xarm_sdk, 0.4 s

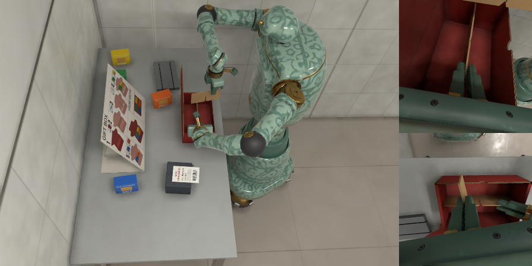R 358 61 1033, 0 0 -100, -21 98 0, 2. L 427 169 921, -1 -78 -62, -100 1 0, 7. Base. Camera 563 1187 2352, -8 -56 -83, -100 6 5
right.set_servo_cartesian([357.5, 60.6, 1032.6, 179.9, -0.2, -167.8])
right.set_gripper_position(16)
left.set_servo_cartesian([427.3, 168.8, 921.1, 179.9, -51.6, -90.4])
left.set_gripper_position(51)
base.move(0.0, 0.0, 0.0)

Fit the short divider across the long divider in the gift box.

right.set_servo_cartesian([370.9, 94.9, 1021.3, 179.3, -0.8, -160.3])
right.set_gripper_position(0)
left.set_servo_cartesian([427.4, 168.6, 921.3, 180.0, -51.6, -90.5])
left.set_gripper_position(64)
